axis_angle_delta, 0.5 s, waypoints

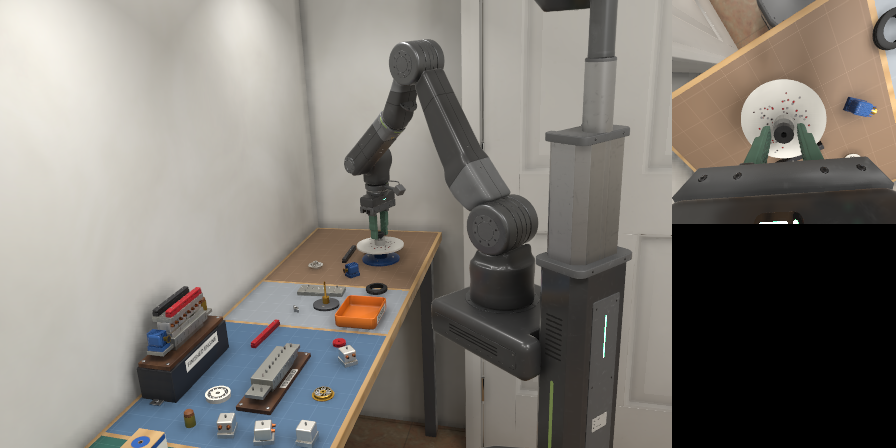R 553 -5 85, 0 1 -100, -29 96 1, 37. Camera -888 990 688, 82 -48 -31, -53 -85 -7

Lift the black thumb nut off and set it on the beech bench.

position: -0.1 0.0 0.0; rotation: 0.00 0.00 -1.00 62.1
